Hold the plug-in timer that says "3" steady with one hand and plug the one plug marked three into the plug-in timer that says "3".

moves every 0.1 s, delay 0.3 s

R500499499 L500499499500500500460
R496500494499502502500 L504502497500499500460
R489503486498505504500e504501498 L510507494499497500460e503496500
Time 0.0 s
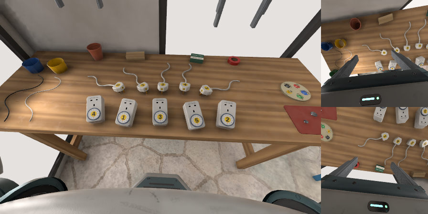C555 R569558385500600500400500505128e615526322 L431543386500600500600500495128e386512323

R480506475496510507500e510506495 L518514491497494499482e504493499
R472509465495514510500e514511494 L525520488496491499500e505489498
R467512459493517512500e517518493 L529524486495490498500e506489498
R463514456493518514500e518521492 L531527485495489498500e507494501
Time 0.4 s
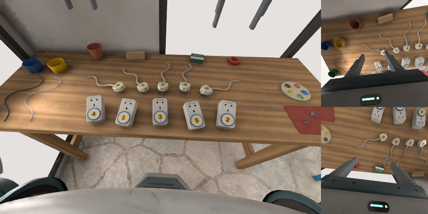C555 R567558382498600499400498508128e615526322 L433544385500600499600500497070e386512323

R462515455492519515500 L531529485495489498500
R462515455492519515500 L532530485495489498500
R462515456492519515500 L531530485495489498500
R462517456491519515500 L530531485495489498500
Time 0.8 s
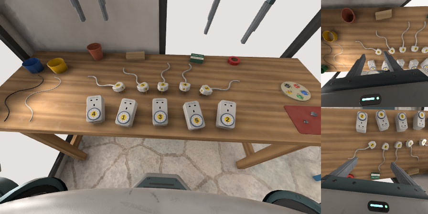C555 R556563370484599494405486527128e621530319 L442552381502600494600499509070e387508322

R462518457491519515500 L529531485495489498500
R462519458491519515500 L528532485495489498500
R462520459492519515500 L528533485495489498500e507514510
R462522460492519515500 L527534485495489497500e506513509
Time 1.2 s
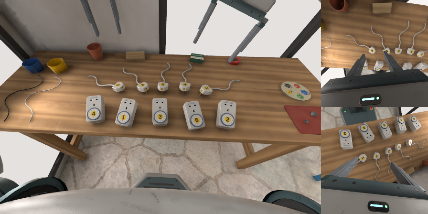C555 R544568356467594492416475548128e628538315 L452563376505599489598498521070e389511325

R463523462492519515500 L526534485495488497500e506516510
R463525463492519515500 L525535486495489498500e505518509
R464527465492519515500 L523536486495489498500
R465529466492518515500 L522537486495489498500e504525510
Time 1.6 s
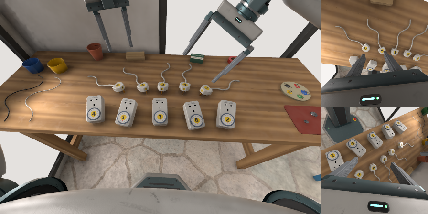C555 R532575343450587493434468567128e634546311 L461574372508598484594497534070e391516328

R467531468493518515500 L520537487495488498500
R467534470493519515500 L519538487495489498500
R469537472492519514500 L517539488495489498500
R471539474492519514500 L515540488495489498500
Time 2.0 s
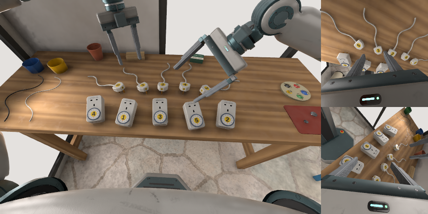C555 R520585332436577498455465582128e639555306 L469586368513597480589498546070e392521330

R475536479493516513500 L512537490495490498500
R480530484495513511500 L509530491496491498500
R487520489497509508500e501525490 L505520493
R493511493498505505500 L502511496
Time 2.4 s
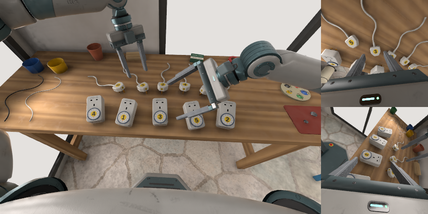C555 R510597324426567507480468592128e641566301 L475599364517596476582499557070e392530333

hold
hold
hold
hold
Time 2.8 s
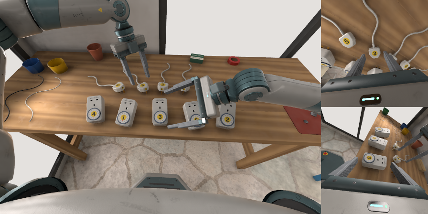C555 R506604321421560512492470595128e642576298 L477607362520595474579500562070e392535334

hold
hold
R499498499 L499498498
R499498498
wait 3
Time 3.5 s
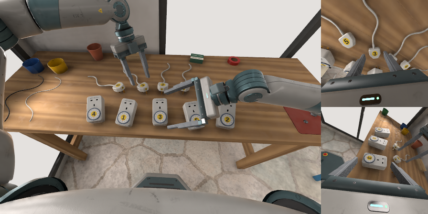C555 R506604321421560512492470595128e642576297 L477607362520595474579500562070e392535334

R494508502500502500500 L502508497
R489516504500503500500 L504518495
R486521506500504501500 L505523493
R487519506 L505522494
R490515504501503501500 L504517495500499499500e502508502
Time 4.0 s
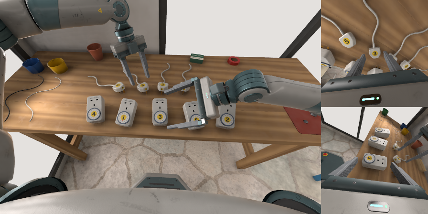C555 R506605321421560513493470595128e641577298 L477607362520595474579500562070e392535334

R493510502 L503512496
R495506501 L502507497
hold
L500501499
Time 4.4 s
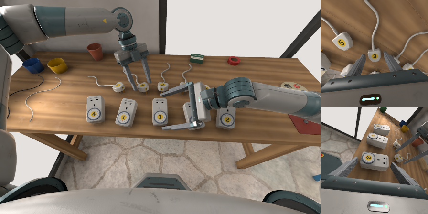C555 R501611323421559515496470595128e638584299 L478614360520594474579500562070e392539334

R500500499
hold
hold
R500499499500500500460 L500499499500500500460
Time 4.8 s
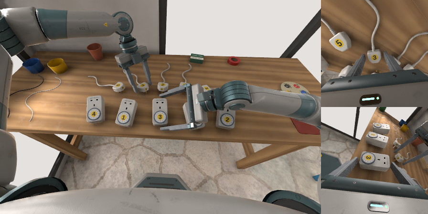C555 R500613323421559517498470595128e636586299 L479616360521594474578500563070e392540334

R500499499500500500460 L500499499500500500460
R500499499500500500460 L500499499500500500460
R499500499500500500490 L499499499500500500490
R499500499500500500490 L499492499501500500490
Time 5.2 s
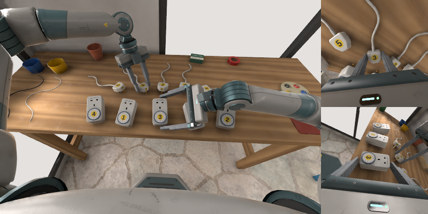C555 R500613323421559517498470595110e637586299 L479616360521594474578500563049e392540334

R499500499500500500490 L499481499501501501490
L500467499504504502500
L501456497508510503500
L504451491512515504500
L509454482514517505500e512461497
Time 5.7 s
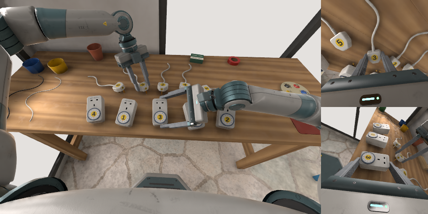C555 R500613323421559517498470595109e637586299 L479615360521594475578500562049e392539334

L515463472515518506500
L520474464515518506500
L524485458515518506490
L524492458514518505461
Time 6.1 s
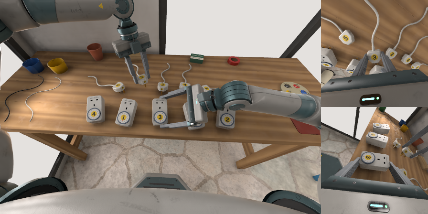C555 R500613323421559517498470595109e637586299 L480600358514598483586496551049e393528333

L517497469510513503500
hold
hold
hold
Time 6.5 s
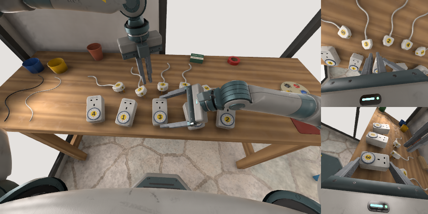C555 R500613323421559517498470595109e636586299 L487593346505600499595495532000e400518333

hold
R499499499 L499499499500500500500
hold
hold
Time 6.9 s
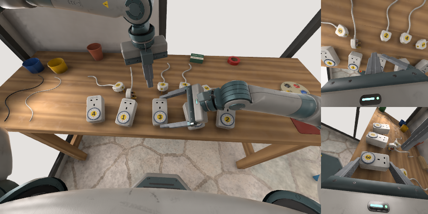C555 R500613323421559517498470595109e636586299 L489593342504600503597495525000e403516334

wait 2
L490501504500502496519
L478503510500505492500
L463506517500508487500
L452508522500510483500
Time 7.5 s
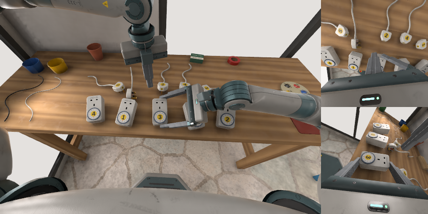C555 R500613323421559517498470595109e636586300 L489593342504600503597495525000e402516333

L445509525499511481500e421544460
L443512526499512480500e426545455
R500499499 L448519525500512480500e439545457
L458527522500512480500
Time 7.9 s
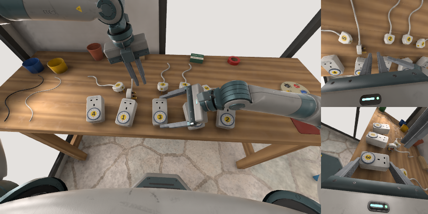C555 R500613323421559517498470595109e636586299 L478595348519598502597481517019e386524328

L477533515500509486500
L496535507501505492500
L509532501501502497500
L513528499
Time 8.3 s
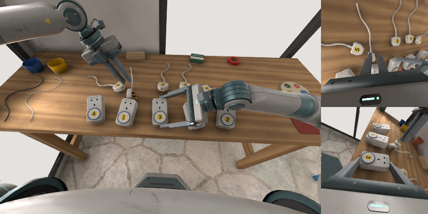C555 R500613323421559517498470595109e637586300 L462602356541591496591459504019e364539314

L512522498
L509517498
L506510498
hold
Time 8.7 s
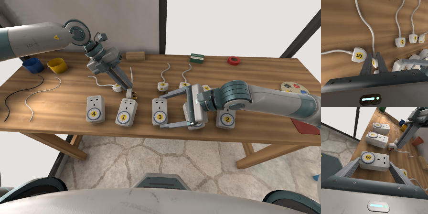C555 R500613323421559517498470595109e636586299 L463613357545589495589455501019e362547313

hold
hold
L500499499
hold
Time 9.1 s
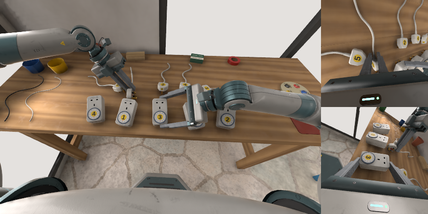C555 R500613323421559517498470595109e637586299 L465616357545589496589455501019e363549314

L500499499500500500481
hold
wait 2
L501495501
Re501500500 L503488503499500502500e508490507
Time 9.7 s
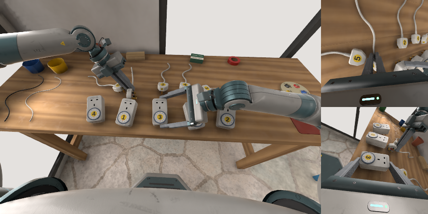C555 R500613323421559517498470595109e637586299 L465616357545589496589455501010e363550314

L505484505498500507500
L505486506497500514500
L504491507496501520500
L503494507496501523500
L502496508496501524500
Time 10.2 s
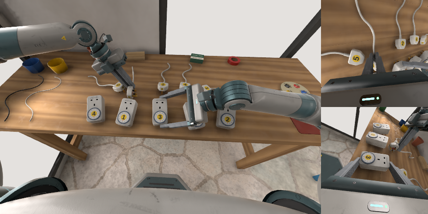C555 R500613323421559517498470595109e637586300 L466613358541591494591459502010e366547316

L502497508496500524500
L502498508496500524500
L502499508496500524500e559479528
L502499508496501525500e561483526
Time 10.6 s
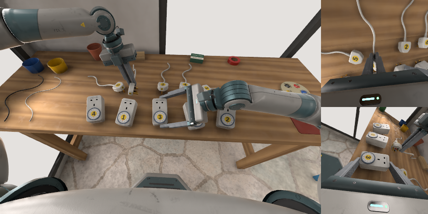C555 R500613323421559517498470595109e636586299 L467612361518598489598482502010e379539326

L502499507495501525500e564487524
L503499507495501524500
L503499507495501524500
L503500507496501524500e565496515
